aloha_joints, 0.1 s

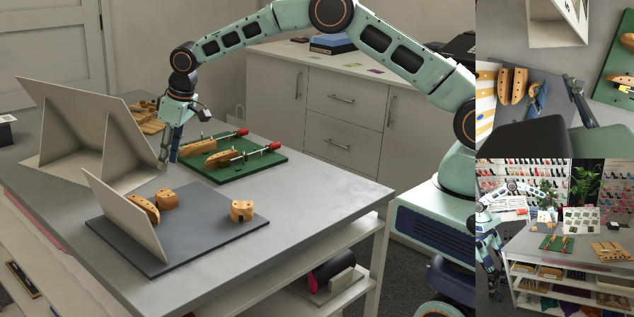R joints -23 55 10 62 -12 50 3, 664 323 110, 23 9 -97, 51 -86 4, 42. Torso joints 429. Base. Camera -363 961 638, 70 -59 -40, -65 -76 1
[-0.395, 0.958, 0.171, 1.075, -0.215, 0.873, 0.054, 0.30, 0.429, 0.000, 0.000, 0.000]

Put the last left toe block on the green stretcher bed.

[-0.550, 0.978, 0.067, 1.030, -0.207, 0.865, 0.382, 0.30, 0.429, 0.000, 0.000, 0.000]
